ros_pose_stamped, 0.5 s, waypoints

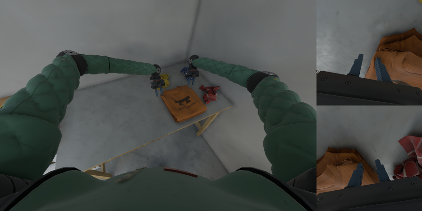R 903 -309 872, -34 -4 -94, 12 -99 0, 32. L 769 -12 872, -38 -16 -91, 41 -91 -1, 32. Base. Head 0 53. Camera 144 -2 1553, 60 0 -80, 0 -100 0
right_pose: {position: {x: 0.9032, y: -0.3093, z: 0.8719}, orientation: {x: 0.983, y: 0.061, z: -0.171, w: 0.011}}
right_gripper: {position: 0.0325}
left_pose: {position: {x: 0.7693, y: -0.0116, z: 0.8716}, orientation: {x: 0.956, y: 0.204, z: -0.205, w: 0.040}}
left_gripper: {position: 0.0323}
base: {forward: 0.0000, left: 0.0000, turn_left: 0.000}
head: {pan: 0.000, tilt: 0.919}

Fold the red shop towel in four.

right_pose: {position: {x: 0.9046, y: -0.3177, z: 0.9384}, orientation: {x: 0.996, y: -0.008, z: -0.089, w: -0.004}}
right_gripper: {position: 0.0404}
left_pose: {position: {x: 0.7646, y: -0.0033, z: 0.9394}, orientation: {x: 0.970, y: 0.207, z: -0.128, w: 0.024}}
left_gripper: {position: 0.0403}
base: {forward: 0.0000, left: 0.0001, turn_left: 0.000}
head: {pan: -0.001, tilt: 0.919}
